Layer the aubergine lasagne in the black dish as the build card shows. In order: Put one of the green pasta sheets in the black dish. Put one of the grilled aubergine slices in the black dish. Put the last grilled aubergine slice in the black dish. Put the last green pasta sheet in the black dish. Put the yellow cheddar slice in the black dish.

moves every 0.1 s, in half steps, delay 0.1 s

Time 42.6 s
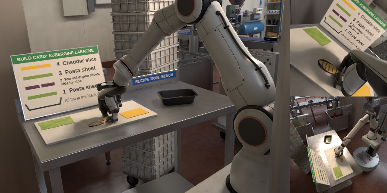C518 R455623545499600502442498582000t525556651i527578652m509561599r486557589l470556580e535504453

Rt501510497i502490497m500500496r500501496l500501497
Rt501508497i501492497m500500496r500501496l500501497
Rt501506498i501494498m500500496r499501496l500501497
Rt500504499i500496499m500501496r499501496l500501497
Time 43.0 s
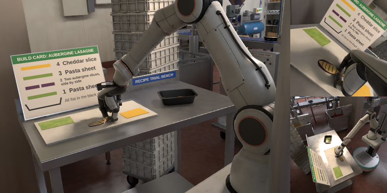C518 R455623545499600502442498582000t525556652i527578654m509561593r486558583l470558575e535504453

Rt500502500i500497500
Rm500502498r500502498l500501498
R502498500t500503499m500502498
R502490500r500502499
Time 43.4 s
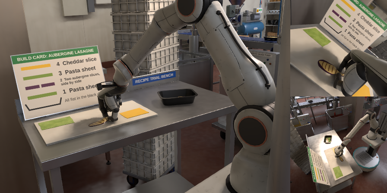C518 R455623545499600502442498582000t525555653i526578655m509562590r486559580l469559573e535504453

R502482500i501496499r499502499
R502474498t501504499
R502470498
R502468500
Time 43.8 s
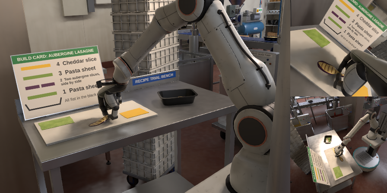C518 R455619545499600502442498582000t525555654i527577656m509564589r485561579l469559572e537503451

R502476500t500505498i500495498
hold
hold
hold
